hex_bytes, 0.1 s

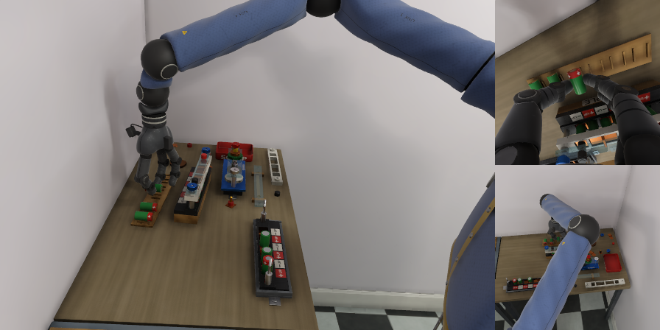R -205 553 949, 1 100 0, 46 0 89, 31, tips 0 -19 175, 15 18 179, -15 50 178. Base. Camera 611, 3 45 89, 100 -8 0

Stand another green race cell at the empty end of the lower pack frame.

7F78066CB8058018F1E5F800800800800800800800800800800800800
